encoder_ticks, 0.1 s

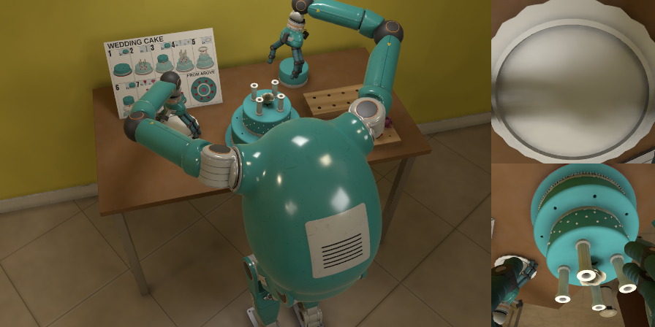R joints 124 73 -76 95 -56 88 29, 502 -152 990, -13 31 -94, -92 -39 0, 100, tips 0 -59 146, 12 57 147, -12 58 147. L joints 96 56 -73 74 -95 79 82, 609 235 730, 0 0 -100, 74 67 0, 126, tips 0 89 137, 12 -90 137, -12 -89 137. Torso joints 371. Base. Camera -763 486 2104, 61 -24 -76, -37 -93 0
3456,2876,1180,3127,1406,3047,2379,100,0,-59,146,12,57,147,-12,58,147,3140,2690,1219,2895,973,2950,2982,126,0,89,137,12,-90,137,-12,-89,137,371,0,0,2048

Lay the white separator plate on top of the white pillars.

3382,2871,1206,3023,1467,3081,2170,126,0,-73,147,12,71,148,-12,72,148,3140,2690,1219,2895,973,2949,2982,126,0,82,140,12,-85,139,-12,-84,139,371,0,0,2048
